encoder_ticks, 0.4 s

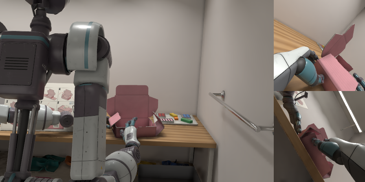R joints -11 1 17 121 -12 14 -2, 494 -376 819, 85 -37 -38, 49 26 83, 28, tips 89 108 107, 43 152 141, 7 162 149. L joints 68 30 -80 97 49 -6 79, 619 -206 839, -25 -92 -31, -96 26 0, 58, tips 22 -40 153, 30 -119 153, 6 -117 155. Torso joints 475. Base. Camera -930 -379 1329, 98 1 -17, 2 -100 3
1924,2063,2239,3427,1916,2211,2027,28,89,108,107,43,152,141,7,162,149,2825,2391,1135,3156,2609,1985,2948,58,22,-40,153,30,-119,153,6,-117,155,475,0,0,2048

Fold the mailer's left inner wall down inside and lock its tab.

1925,2060,2240,3427,1915,2209,2025,29,89,107,107,43,152,141,7,161,149,2825,2391,1135,3156,2610,1984,2949,28,22,-44,151,30,-97,154,6,-92,154,475,0,0,2048
